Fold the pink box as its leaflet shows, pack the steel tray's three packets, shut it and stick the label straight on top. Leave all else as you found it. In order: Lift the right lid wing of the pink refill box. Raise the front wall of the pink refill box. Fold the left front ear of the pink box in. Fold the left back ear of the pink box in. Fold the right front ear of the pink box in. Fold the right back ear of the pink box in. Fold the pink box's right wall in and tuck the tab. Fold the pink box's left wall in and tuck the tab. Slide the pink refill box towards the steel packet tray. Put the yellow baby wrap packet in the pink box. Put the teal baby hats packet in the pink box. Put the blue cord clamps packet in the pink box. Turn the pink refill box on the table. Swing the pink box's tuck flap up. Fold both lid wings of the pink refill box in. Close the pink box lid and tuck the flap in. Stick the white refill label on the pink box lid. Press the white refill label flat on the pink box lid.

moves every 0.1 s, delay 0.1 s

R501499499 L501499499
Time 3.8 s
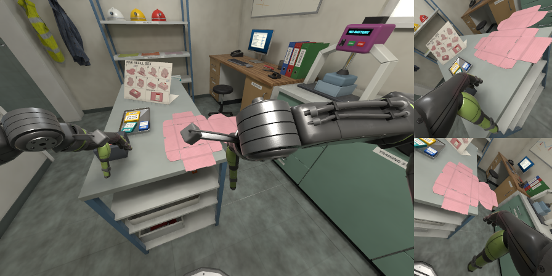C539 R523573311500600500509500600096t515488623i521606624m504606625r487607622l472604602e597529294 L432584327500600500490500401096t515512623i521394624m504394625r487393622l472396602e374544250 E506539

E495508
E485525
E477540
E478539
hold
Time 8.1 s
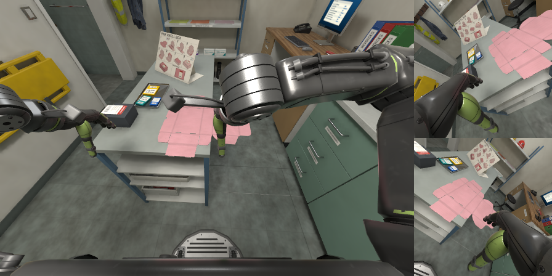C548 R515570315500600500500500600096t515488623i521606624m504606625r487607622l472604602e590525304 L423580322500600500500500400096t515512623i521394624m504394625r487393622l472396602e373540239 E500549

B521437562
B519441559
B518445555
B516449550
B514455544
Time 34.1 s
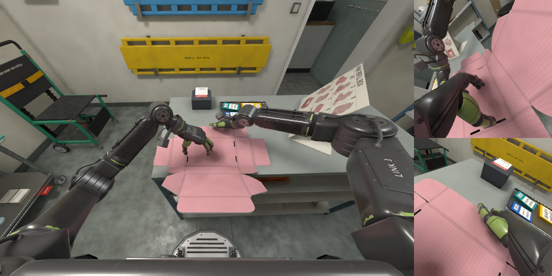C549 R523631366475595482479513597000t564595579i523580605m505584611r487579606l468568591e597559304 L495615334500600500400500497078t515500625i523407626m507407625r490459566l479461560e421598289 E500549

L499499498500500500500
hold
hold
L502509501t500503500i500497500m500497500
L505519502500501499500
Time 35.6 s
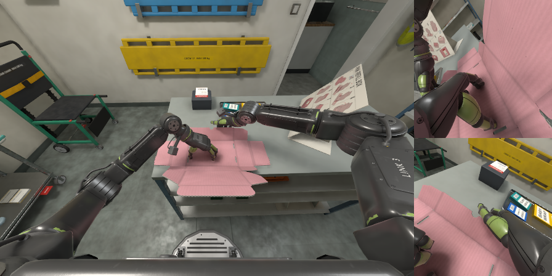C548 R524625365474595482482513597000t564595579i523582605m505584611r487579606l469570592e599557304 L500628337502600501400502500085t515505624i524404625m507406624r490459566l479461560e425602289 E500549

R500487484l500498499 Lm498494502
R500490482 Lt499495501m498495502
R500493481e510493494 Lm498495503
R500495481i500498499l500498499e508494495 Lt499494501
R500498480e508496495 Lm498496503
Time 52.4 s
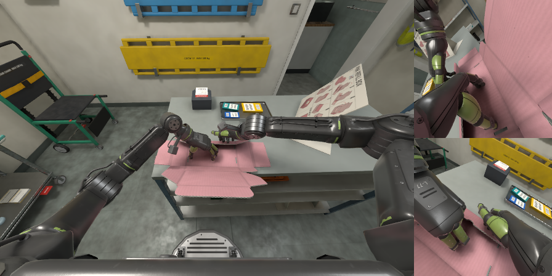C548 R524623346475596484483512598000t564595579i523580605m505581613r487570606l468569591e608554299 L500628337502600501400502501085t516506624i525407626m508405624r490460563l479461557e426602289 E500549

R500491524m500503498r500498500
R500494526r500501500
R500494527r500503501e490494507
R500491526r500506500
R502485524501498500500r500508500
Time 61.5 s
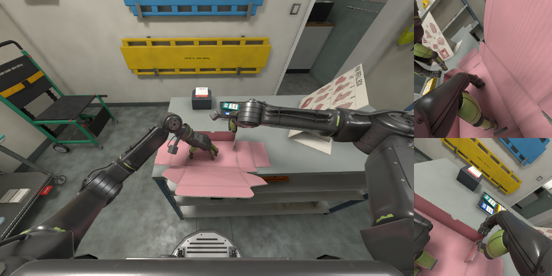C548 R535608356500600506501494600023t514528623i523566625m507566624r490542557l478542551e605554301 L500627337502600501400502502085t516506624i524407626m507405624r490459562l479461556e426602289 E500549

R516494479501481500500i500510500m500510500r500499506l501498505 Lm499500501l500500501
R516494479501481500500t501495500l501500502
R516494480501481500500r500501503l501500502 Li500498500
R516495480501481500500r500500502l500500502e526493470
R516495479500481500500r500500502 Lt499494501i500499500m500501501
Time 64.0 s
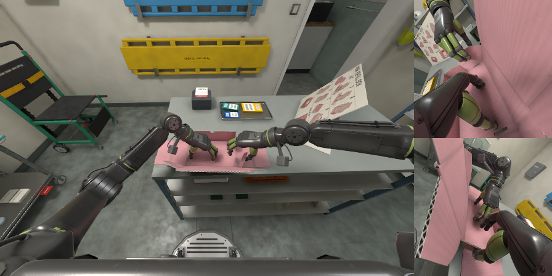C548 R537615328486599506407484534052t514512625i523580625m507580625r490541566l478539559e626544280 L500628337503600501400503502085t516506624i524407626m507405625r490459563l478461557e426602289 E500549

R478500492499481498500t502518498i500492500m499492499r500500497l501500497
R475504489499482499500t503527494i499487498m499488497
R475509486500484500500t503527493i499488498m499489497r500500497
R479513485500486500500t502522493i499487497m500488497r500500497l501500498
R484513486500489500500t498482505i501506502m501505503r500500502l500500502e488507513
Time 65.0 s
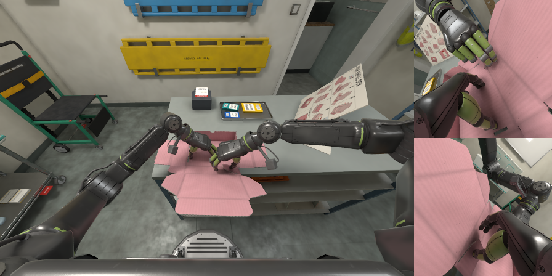C548 R522620318487599500401487493047t514510625i523573626m507573625r490540566l479539559e616551293 L500628337503600501400503502085t516506624i524407626m507405625r490459563l478461557e426602289 E500549

Rt501502500
Rt501505500
Rt501507500
Rt501509500
R501496502t501509500
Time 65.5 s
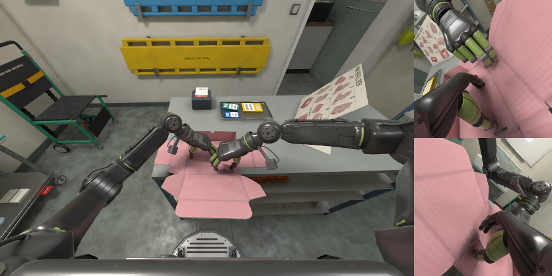C548 R522620318487599500401487494045t514513625i523573626m507573625r490540566l479539559e616551293 L500628337503600501400503502085t516506624i524407626m507405625r490459563l478461557e426602289 E500549

R502489505t501508499 L497516499
R505482511t501506499 L496509499
R509477518499501498500t501503499i500501500m500501500 L495497499
R514478528499503495500t500488500i500513500m500513500 L493480500m499502501
R517481536500505493500t500486500e491484507 L491460503t499494501i500505500m499504500r499500499l501499499
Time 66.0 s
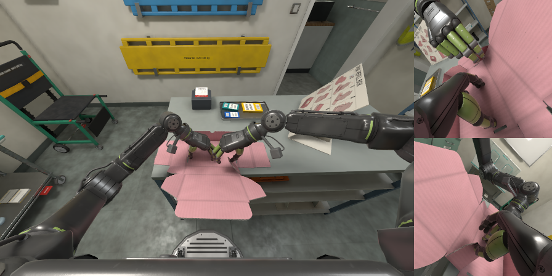C548 R525612323489599499401489495037t516522624i523574626m507574625r490540566l479539559e616548291 L499626336501600500400501502082t515501625i524405626m507404625r490459563l478461557e425602289 E500549

R514486536501505492500 L486452510t500486501i499510500m500507500r499500498l501499498
R509490528501504493500 L481459517t500498500i500503500m500505500r500501504l500500503
R504495514 L486477513t500502499i500501500m500504500r500501504
R501499504 Lt500503499l500501503
Lt500500499
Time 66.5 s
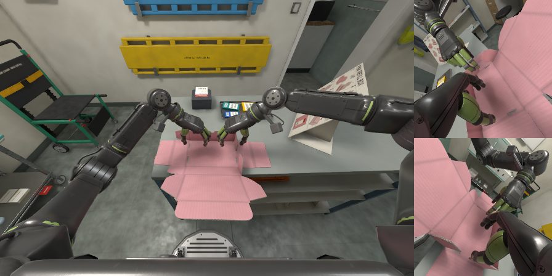C549 R531607338499600500400499501062t515508624i523585626m507586625r490540566l479539559e613542294 L492608342501600500400501502070t515496625i524411626m506411625r490460566l478461559e424592295 E500549

Lt500499500m500502500
R500498499 L499498500m500501500
R500497501500500499500 L497495503t500493500i500502500m500504500
R495499502500501499500 L493493511499500500500t500499500i500500499m500499500
R480505501500501499500 L487494528
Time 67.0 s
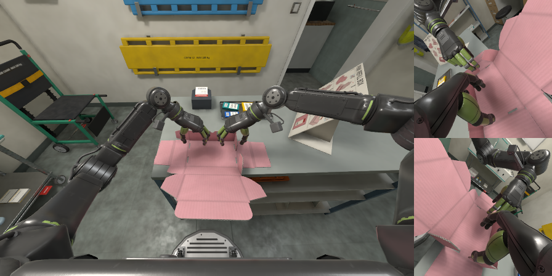C548 R531606338499600500400499502062t515508624i523585626m507586625r490540566l479539559e612542294 L492607343501600500400501502064t515492625i524413626m506414625r490460566l478461560e423592296 E500549

R469514501 L483497543498499500500i500499500
R466524501 L482502550497499500500
R473532500e476512517 L483505548497499500500
R484536499 L487505540
R493532498 L491502527500500501500
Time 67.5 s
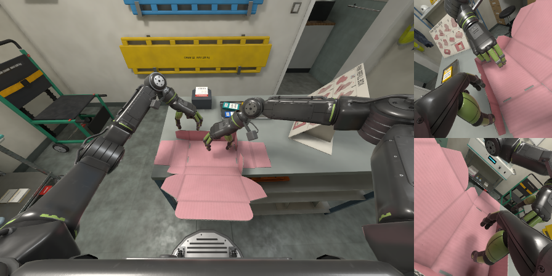C549 R518618339500600500400500502062t515508624i523586626m507586625r490540566l479539559e602545301 L484608365502600494400502501068t515494625i524412626m506412625r490460566l478461560e431581304 E500549

R498521498 L496500512500500501500
R500509499 L499499503
R500503499
R499500499
hold
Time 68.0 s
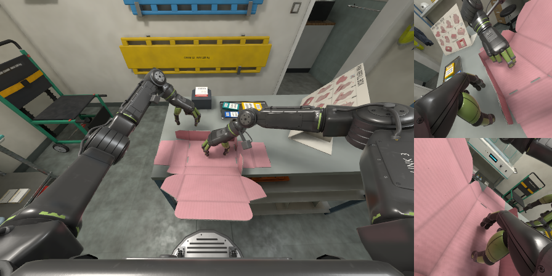C549 R516627339500600500400500502062t515508624i523586626m507586625r490540566l479539559e599551303 L482608371501600494400501501068t515494625i524412626m506412625r490460566l478461560e436574308 E500549

hold
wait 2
R501498498 L500499498
R501497497
L500499498
hold
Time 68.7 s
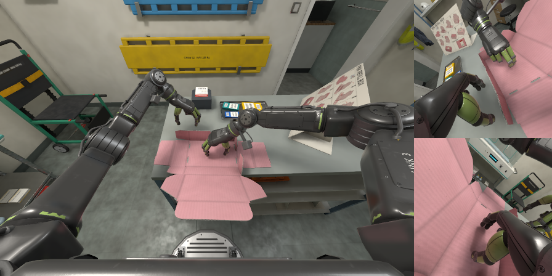C549 R516626338500600500400500502062t515508624i523586626m507586625r490540566l479539559e600551303 L482608371501600494400501501068t515494625i524412626m506412625r490460566l478461560e436575308 E500549

hold
R499503498 L500504496
R499507498 L501510494
R499510497 L500519493500500499500
R499509497 L500525494
R500507497 L499528493500499500500
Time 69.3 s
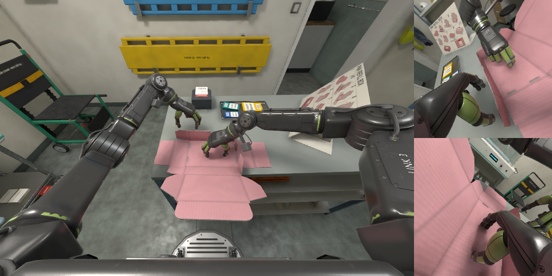C549 R516629338500600500400500502062t515508624i523585626m507585625r490540566l479539559e599552303 L482613370502600494400502501068t515494625i524412626m506412625r490460566l478461560e435578306 E500549

L499526493500497500500t500504500i500496500m500496500
Rt500501501 L499518492501492500500
Rt500502501i501501500 L499508490501487500500t500505500i500496500m500496500
L499502488502483500500
Ri501502500 L500500488502481500500t501503500
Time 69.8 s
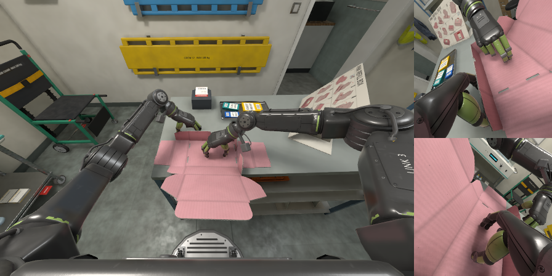C548 R516629338500600501400500502063t515507624i523585625m506585625r490540566l479539559e599552304 L482624366502600495401501489075t515498625i524408626m506408625r490460566l478461560e430588301 E500549

L501499489502481500500
Rm499502501 L502498491502482500500t501498500i500503500m500503500
Rt499503500 L504497492502482500500
L505496492502481501500t501497500
Ri500502500 L507495493502481501500t501496500i500502500m500503500
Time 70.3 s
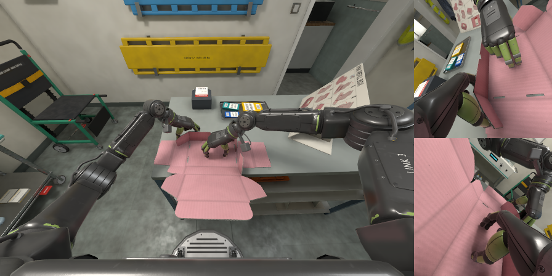C548 R516629338500600501400500502063t515507625i524585625m506585625r490540566l479539559e599552304 L482624362502600499410502456075t514499625i523409626m506409625r490460566l478461560e422597292 E500549

L508495494502481501500t501483500i500508500m500509499r500499498l501499498e496505494
L508496495502481501500t502471498i499514500m500514498r500500497
Rt500504500 L508496496501481501500t502469496i499516499m500515497r500500497l501500497
L509496496501482500500t502476494i499518497m500515497r500500497l501500498
Rm500503501 L508495497501483500500t502484495i500520496m500514498r500500497l500500498
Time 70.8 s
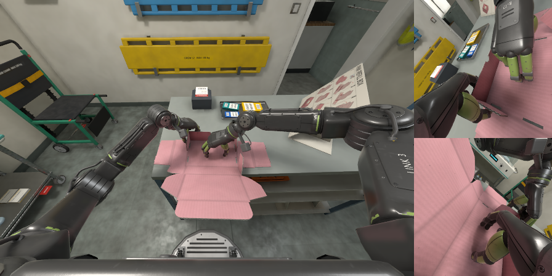C548 R516629339500600501400500502063t515507624i524586625m506585625r490540566l479539559e599552304 L485622359500600502432502427038t515474624i522419626m506424623r490460563l479460557e421600288 E500549

Rm500503501 L508495497501483500500t500496499i500515498m500507500r500500497l500500498
L509495497501484500500t500495499i500518497m500507500r500500497l500500498
Rt499505500i500499500 L509495498501485500500t501491497i500516496m500507499l500499498
L509496499500485499500t501489497i500515497m500507499r500499497l500499498
L509497499500483499500t501495499i500510498l500499498
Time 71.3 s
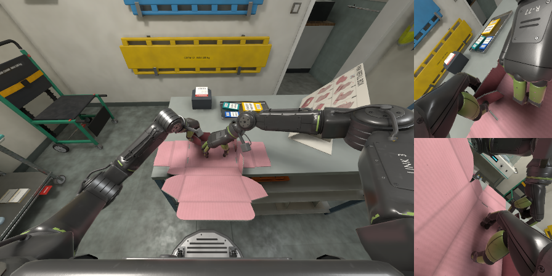C548 R516629338500600501400500502064t516507624i524587625m507586625r490540566l479539559e600552304 L489621359499600504458503409011t515463621i522433624m506439622r490460559l479460554e427603288 E500549

L508498499500482499500i500510498m500504500l500499498
L508499500501482498500t501490496i499513496m499508497r500499499
Rm499501501 L507500501501482498500t501489496i499511497
Rt498505500 L506499501500483499500t502486495i499510497m499509497r500498499
Rt498506500m500501501 L506500501500485499500t503488496i499508498m500509497e512497506
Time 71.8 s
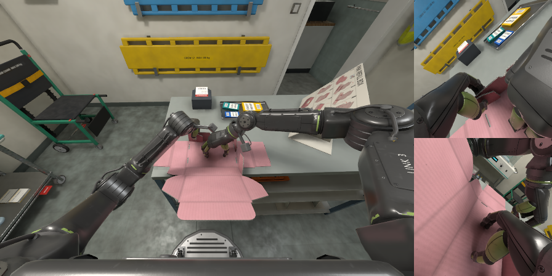C548 R516629338500600501400500502064t516507624i524586625m506586625r490540566l479539559e600552304 L491621360500600505491505401003t513460621i522442624m505443622r490459557l478459551e435606289 E500549

Rm500501501 L506500501500489499500t504491498i500506499m500508498e505494507
Rt498506500 L505500501500494499500t504495500i500502500m500506498e502494506
L504501500t504499500i501499500m500504498e501497503
L503501499499500500500t505501501i500497501m501503499
Lt504502501i501496501m501502500
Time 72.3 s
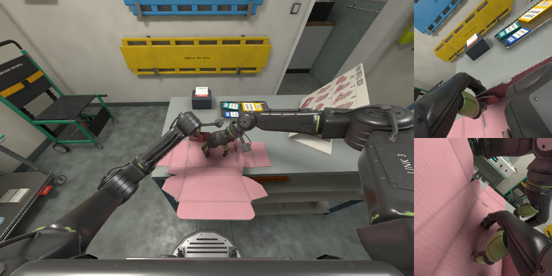C548 R516629339500600501400500502063t516507624i524586625m506586625r490540566l479539559e600552304 L492621361501600506509506401004t512463623i523443624m505443623r490457556l478459551e437604291 E500549

Rm500500502 Lt502502501i500498501m500500501r499500501l501500501
Rt497506500 Lt500502500r500501503l501501502
Rt497506500 L500500499500500500500t500501500i500502500m500501500r500501504l501501503
R501508498499500499500m500500501 Li500501500r500501504l500501503
Lr500501503l500501503
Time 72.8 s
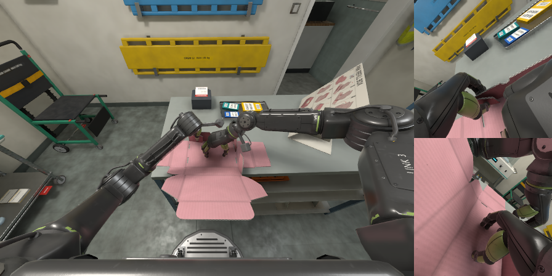C548 R516629339499600501400499502062t515509624i524586625m506586626r490540566l479539559e599553304 L493621361501600505509505401011t515467624i523441625m506442625r490458559l479459553e437604291 E500549

Lm500501500r500501503
Ll501501502
Lt500500501r500500502
Rt499504500 L499500501l500500502
Lr500500501
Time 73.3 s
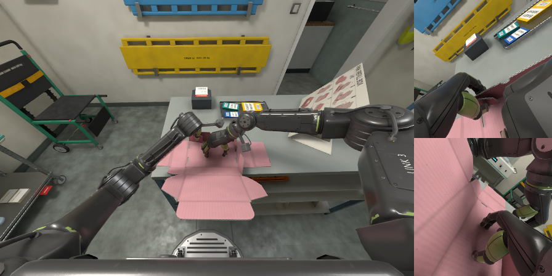C548 R516629339500600501400500503062t514509624i524586625m506586626r490540566l479539559e599553304 L493621361501600505509505401011t515467624i523441625m506441625r490459563l479461557e437604291 E500549

Rm500500501 L499500501i500499500r500500501
Rm501500500 L499500500
Rt499503500m501500500
Rm501500500
Rm500500501 L499496499
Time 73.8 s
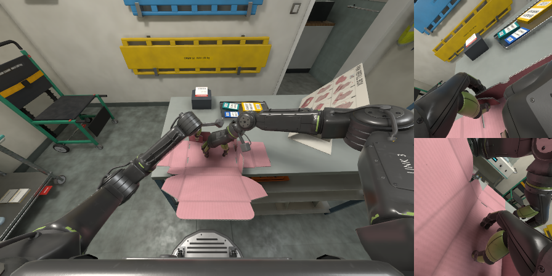C548 R516629339500600501400500503062t515509624i524586625m507586625r490540566l479539559e599552304 L493621361501600505509505401012t514468625i523441625m506442625r490459564l478461558e437604291 E500549

L499489498t499500500m500501500
Rm499500501 L499479496t500502500i500498500m500498500
Rt499502500 L499472494t500505500i500495500m500496500
L497472491500504500500t501501500i500498500m500500499
L492478487500509500500t501502500i500498500m500499499
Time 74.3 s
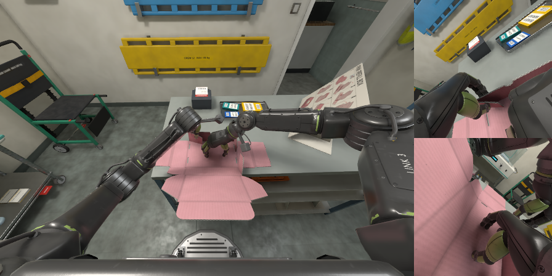C548 R516629339500600501400500503062t515509624i524586625m506586625r490540566l479539559e599552304 L492614360501600505509505401018t514471625i523438625m507437626r490459564l478461558e438602293 E500549

L487485484501513500500t501512499i500487500m500486499
L484491481501516500500t500516499i500483500m500481500r500500501l500500501
L482492480500518500500
L482494479500519500500t500506500m500494500
Rt499502501 L483494479501519500500i500498500r500501501
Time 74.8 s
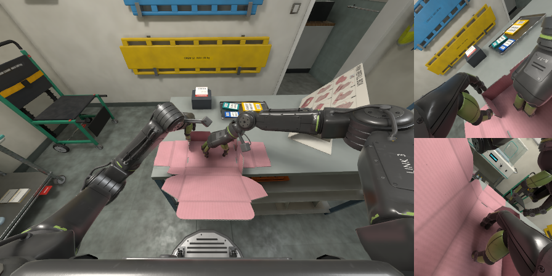C548 R516629339500600501400500502062t515509624i524586625m506586625r490540566l479539559e599552304 L486606351502600506484507402049t515485624i523422625m507421625r490459565l478461559e426601290 E500549

L483494479501519500500l501500500
L483494479500519500500
Rt500501500 L483495478500519500500
L484499474502515499500
L485506467504511497500
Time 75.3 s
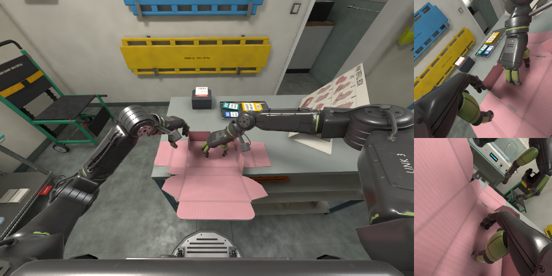C548 R516629339500600501400500502062t515508625i524586625m506585625r490540566l479539559e599552304 L477603340504600507450509414052t515487624i523420625m507420625r490460566l479461559e410600281 E500549

L487514460506507495500
L489520455507503494500
Rm500501501 L493524460507500494500
L500526473505500496500
Rm500502501 L507528488503500498500
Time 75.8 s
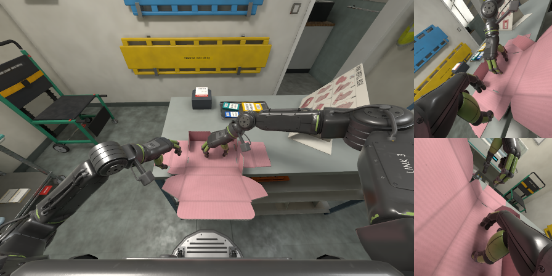C548 R516629339500600501400500502062t515508625i524586625m506585625r490540566l479539559e599552305 L471611320513597518442523422052t515487624i523420625m507420625r490460566l479461559e394602253 E500549

L512528502501501499500
L514520511499504500500
Rt501501500 L511505515499508501500
Rm501502501 L508493516499512502500
L507487516498516502500
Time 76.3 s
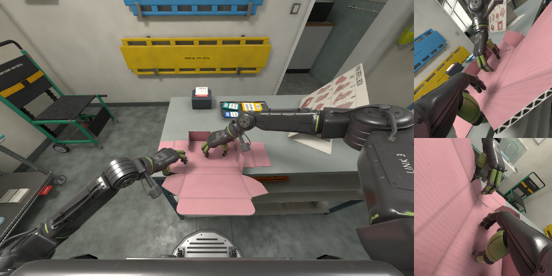C548 R516629339500600501400500502062t515508624i524586625m506585625r490540566l479539559e599552305 L476621322516597519436525427053t515487624i523420625m507420625r490460566l479461559e397605252 E500549

L508486514498518502500
L510487512498518502500t500498500
Rm500503501 L512489509498518502500
L513491506499519502500t500497500
L513493503499519503500
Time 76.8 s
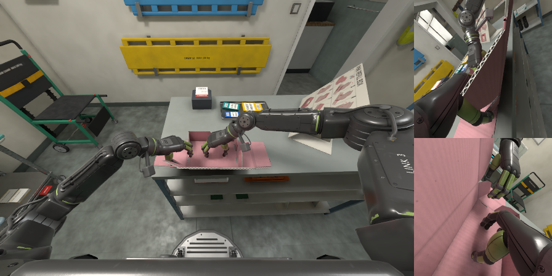C548 R516629339500600501400500502062t515508624i524586625m507585625r490540566l479539559e599552304 L481616327517598510417520449054t515488624i523420625m507420625r490460566l479461559e398600266 E500549

L515494499499519503500
L517495495499519503500t500496500
Rm499503501 L519497492499518503500
L521499489499518502500t501499500i500505500m500505500
Rt500501500 L524503486500518501500t501500500
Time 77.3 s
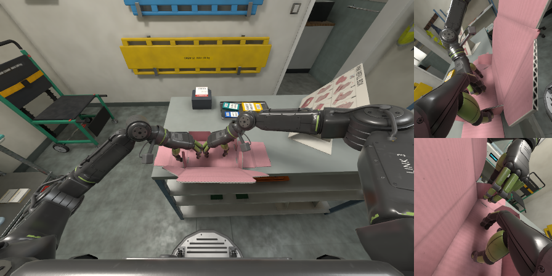C548 R516629339500600501400500502062t515508624i524586625m507585625r490540566l479539559e599552304 L489613326515599503403515481052t514487625i523420625m507420625r490460566l479461559e405598278 E500549

Rm499504501 L523508483500516500500i500505500m500505500
L520513482500514500500t500498500i500499500m499500500
L515513485500511500500t501491499i500502499m500502499r500499499l500500499
L509509490500506500500t501489499i500503500m500503499r500499498l500500498
L504504495500502500500t501489499i500504500m500504499r500500497l500500498
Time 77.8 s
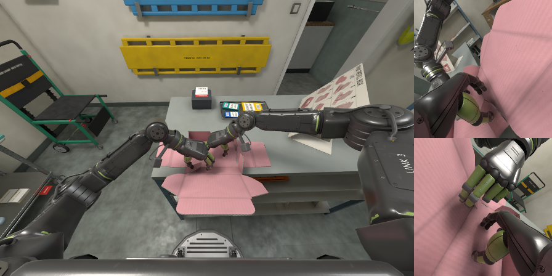C548 R516629339500600501400500502062t515509624i524586625m506586625r490540566l479539559e599552304 L499618318514599499401514509048t514487624i523425625m506425625r490460566l479461559e413600283 E500549

Ri499499500m500503501 Lt501491499i500505500m500505500r500500497l500500498
Rt501500500 Lt501491499i500505499m500505499
Lt501491499i500505500m500505500r500499498l500499498
Ri500499500 Lt500504501i500497500m500497501r500500502l500500502
Lt500508502i500495501r499500503l500500502
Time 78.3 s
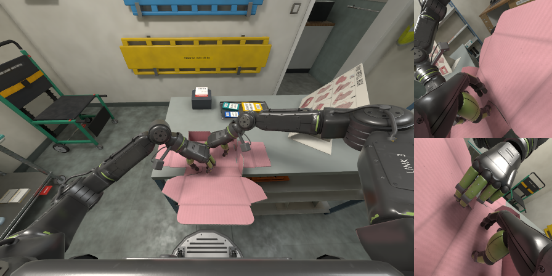C548 R516629339500600501400500502062t515508624i523586625m506586625r490540566l479539559e599553304 L500619317514599499402514511025t515473623i523432624m506432624r490459562l479460556e414601283 E500549

Lt500510502r500500502
L499496501r500500502l500500502
R501507498 L497489503t500504500
R502500498t501500501e499496501 L495482509
R503489498 L492478517500499502500t501500500
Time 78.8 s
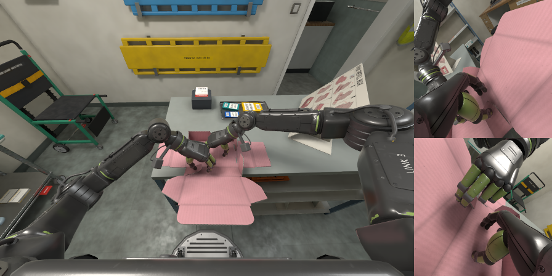C548 R516629339500600501400500502062t515508624i523585625m506585625r490540566l479539559e599553304 L500617318514599499402514511039t515482625i523427625m506428625r490460565l478460559e413600284 E500549

R506473498500500500500m500502501 L488478527500497505500t501510500i500488500m500488500
R510456498501500501500i500501500m500499500 L485480537501495507500i500487500m500486500
R519453496502500502500t499503499i500495500m500490499e523480484 L485486538501495508500t500508500
R529457496505500504500e530483477 L488490533501496507500m500496500
R533467489508499504500t500511500i501488500m500488500 L498495527501500505500
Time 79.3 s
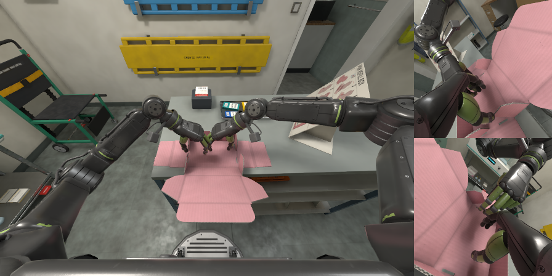C549 R521613338499600502400499503060t515509625i523583625m506585626r490540566l479539559e606544299 L493607332505600499400505506061t515492625i523415626m507415625r490460566l478460560e416590292 E500549

R533478479511500503500t500512500m500495500 L512501518500506503500
R527487468514500501500i500495500m500495500 L523507514501510501500t500499500
R521494460517500500500t500503500i500498500m500496500 L530513513501513501500
R516498456517500499500i500498500m500498500 L529521511501511500500
R513499457517499499500t501509498i500493499m500495498r500500498l500500499 L523531506501506500500
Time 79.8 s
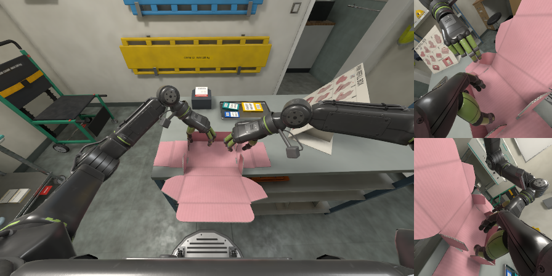C548 R536603326494597525400494501036t515522624i524572625m506573626r490540566l479539559e625540279 L500609344500600500402500517063t515492625i523415625m506414625r490460566l478460560e428586301 E500549

R509499466514499500500t500504499i500498499m500497499r499500500l501500500 L513536501500503500500
R504499478508500500500t500499500i500502500m501500500l500500501 L505533499
R501499490503500499500m500502501r500500501l500500501 L501524499
R499500497 L499511500
hold
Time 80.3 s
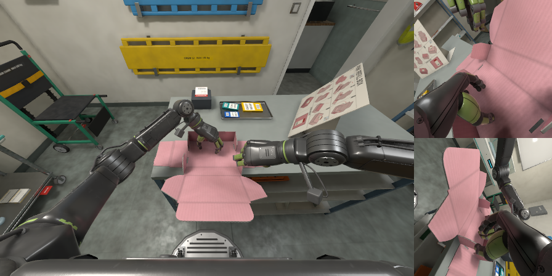C548 R541602313494590544400494500032t515523624i524571625m506571625r490540566l479539560e634544263 L507625346500600499403500524062t515492625i523415625m506414625r490460566l478460560e435591301 E500549

hold
hold
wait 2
R498499499 L499498498
hold
hold
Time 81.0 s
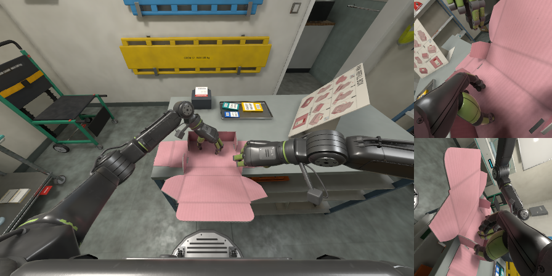C548 R540602312495590544400494500034t515522624i524571625m506571625r490540566l479539560e634544263 L507626346500600500403500523062t515492625i523415625m506414625r490460566l478460560e435591300 E500549

R499499499
Re499497501
hold
hold
R499506501503499500500t500504500i500496500m500496500 L499502499501499500500
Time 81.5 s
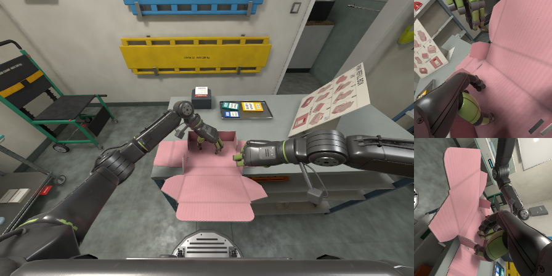C548 R540602312495590544400494500034t515522624i524571625m506571625r490540566l479539560e634543264 L507626346500600500403500523062t515492625i523415625m506414625r490460566l478460560e435591300 E500549

R499514503506499500500t500507499i500497499m500497499r500500499l500500499 L498507498
R499519506506499500500t500504500i500496500m500496500r500499500l501500500 L498510497500499500500
R499521509505499500500t500505499i500498500m500497499r499500500 L497515497
R498521511t501515496i499492499m500492498r500500498l500500498 L497516497499499501500
R498518510t500502501i500496501m500496501r500500501l499500500 Lt501499500
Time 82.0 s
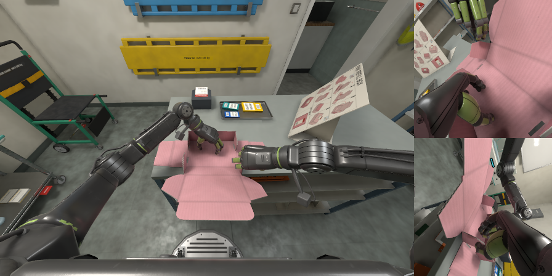C548 R540611316494586551400494497022t515529623i524567625m506566624r490540566l479539559e633547266 L507626346501600501402501522062t514493625i523415625m506415625r490460566l478460560e435592300 E500549

R498511508t499499502i500497501r500500501l500500501 Li501498500
R498505505t499497502i501497500m500498501
R499501502t500503501i500494500m500495500 Lm500498501
Rt500505500i500494500m500495500 Lt502498500
Rt500505500i500495500m500495500 Li501498501
